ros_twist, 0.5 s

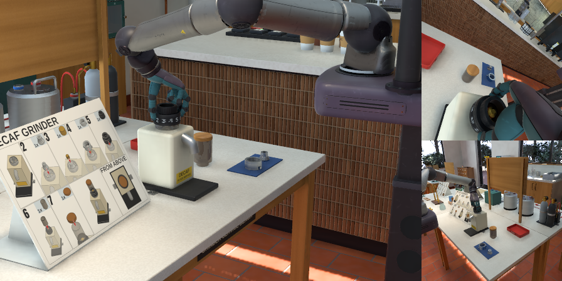R 568 74 209, 0 0 -100, -53 -85 0, 68, tips 14 5 125, 24 88 126, 7 88 125, -10 43 56, -22 41 51. Base. Camera -216 1616 675, 37 -88 -30, -92 -39 1

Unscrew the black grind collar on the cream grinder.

twist: {linear: {x: 0.000, y: 0.002, z: 0.002}, angular: {x: 0.01, y: 0.01, z: 1.88}}
gripper: {position: 0.052}
thumb: {thumb_x: 0.002, thumb_y: 0.003, thumb_z: 0.000}
index: {index_x: 0.000, index_y: 0.000, index_z: 0.000}
middle: {middle_x: 0.000, middle_y: 0.000, middle_z: 0.000}
ring: {ring_x: 0.000, ring_y: 0.000, ring_z: 0.000}
little: {little_x: 0.000, little_y: 0.000, little_z: 0.000}
cmd_vel: {linear: {x: 0.000, y: 0.000}, angular: {z: 0.000}}
